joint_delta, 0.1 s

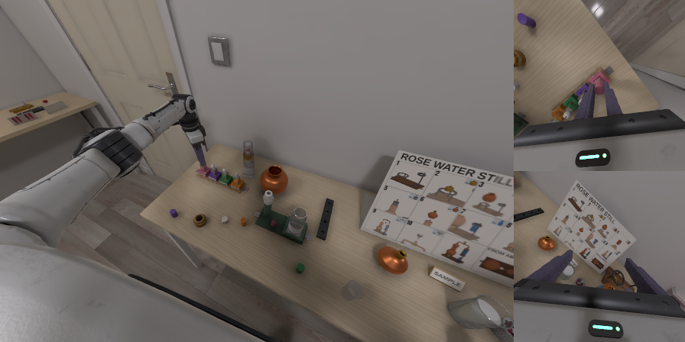R joints -26 34 76 132 -100 88 -43, 336 -514 1056, 83 1 -55, 28 -87 41, 128. L joints 69 34 -55 32 62 -87 -46, 599 449 827, 0 0 -100, 64 77 0, 21. Torso joints 370. Base. Head 20 46. Camera 146 27 1341, 66 23 -72, 33 -94 0

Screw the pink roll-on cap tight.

R500499499500499499499500 L513504449495543513233492 B500500500
